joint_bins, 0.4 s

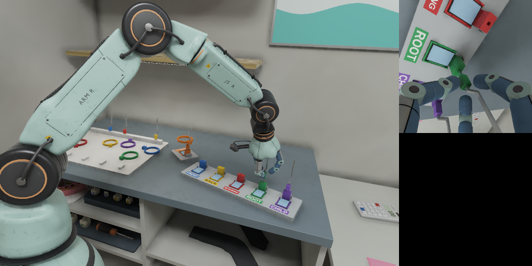R joints 54 30 90 31 40 -58, 390 -463 92, 34 -11 -93, 90 -25 36, 22, tips 0 -17 146, 17 10 146, -18 10 146. Torso joints 236. Base. Camera -365 -470 487, 89 28 -35, 31 -95 4

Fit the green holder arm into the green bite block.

128 128 127 127 129 129 27 128 128 128 125 126 128 132 126 128 128 128 128 128
